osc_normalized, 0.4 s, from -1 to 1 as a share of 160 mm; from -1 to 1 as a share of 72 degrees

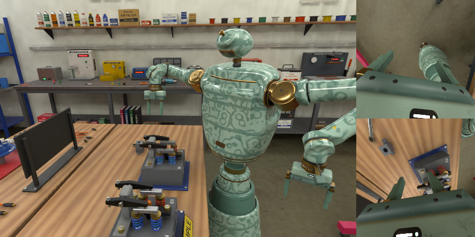R 305 -339 279, 14 13 -98, -58 82 3, 60. L 223 430 136, 0 0 -100, 30 -95 1, 110. Base. Camera 946 608 661, -61 -71 -35, -76 65 -1

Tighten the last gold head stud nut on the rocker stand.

done
